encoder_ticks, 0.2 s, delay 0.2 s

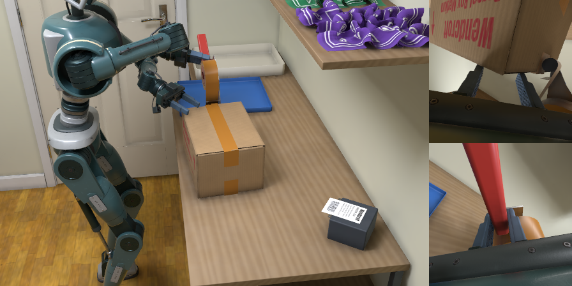R joints 100 -20 -112 93 36 -113 -113, 460 107 1093, 95 -24 -21, 4 -56 83, 23. L joints 39 29 -84 128 -21 -56 67, 381 -69 987, 72 -64 -26, 66 75 -1, 56. Torso joints 447. Base. Camera 259 -1674 1828, 11 84 -53, 99 -14 -1
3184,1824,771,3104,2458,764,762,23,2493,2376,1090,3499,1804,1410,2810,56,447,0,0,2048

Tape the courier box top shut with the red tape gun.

3181,1907,779,3193,2445,755,826,0,2498,2374,1083,3483,1837,1407,2806,56,446,0,0,2048
